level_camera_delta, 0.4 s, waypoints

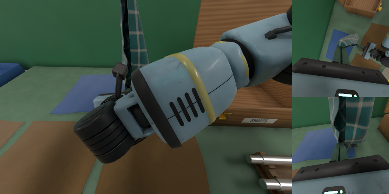R -61 245 294, 0 39 92, 100 -8 4, 2. L -64 -41 330, 23 88 42, 10 41 -91, 3. Base. Head 0 42. Camera 1229, 0 67 74, 100 0 0

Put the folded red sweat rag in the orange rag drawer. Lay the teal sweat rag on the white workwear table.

R520475478485490484501 L495505496499500500501 E499500
